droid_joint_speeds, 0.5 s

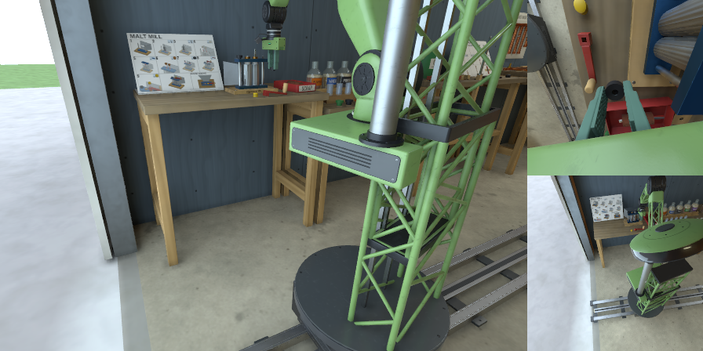R joints 18 34 108 0 38 -108, 765 -229 912, 0 0 -100, 100 1 0, 27. Torso joints 561. Base. Camera -367 773 1018, 70 -59 -40, -64 -77 1

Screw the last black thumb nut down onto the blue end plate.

[-0.02, -0.05, -0.34, 0.00, 0.38, -0.67, 1.00, 0.000, 0.000, 0.000, 0.000]
